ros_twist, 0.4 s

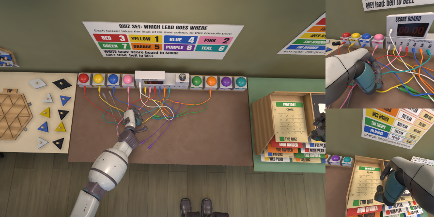R 659 -353 341, 0 20 -98, 91 -41 -9, 10, tips 24 37 133, 26 80 135, 9 54 92. L 761 478 37, 25 -36 -90, -82 -57 0, 0, tips 25 -49 133, 29 -63 135, 9 -54 82. Base. Camera 544 338 1236, 22 0 -98, 2 -100 1

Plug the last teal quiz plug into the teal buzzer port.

right_twist: {linear: {x: 0.000, y: 0.000, z: 0.000}, angular: {x: 0.00, y: 0.00, z: 0.00}}
right_gripper: {position: 0.010}
right_thumb: {thumb_x: 0.000, thumb_y: 0.000, thumb_z: 0.000}
right_index: {index_x: 0.000, index_y: 0.000, index_z: 0.000}
right_middle: {middle_x: 0.000, middle_y: 0.000, middle_z: 0.000}
left_twist: {linear: {x: -0.005, y: -0.002, z: 0.009}, angular: {x: 0.00, y: 0.00, z: 0.00}}
left_gripper: {position: 0.000}
left_thumb: {thumb_x: 0.000, thumb_y: 0.000, thumb_z: 0.000}
left_index: {index_x: 0.000, index_y: 0.000, index_z: 0.000}
left_middle: {middle_x: 0.000, middle_y: -0.003, middle_z: -0.004}
cmd_vel: {linear: {x: 0.000, y: 0.000}, angular: {z: 0.000}}
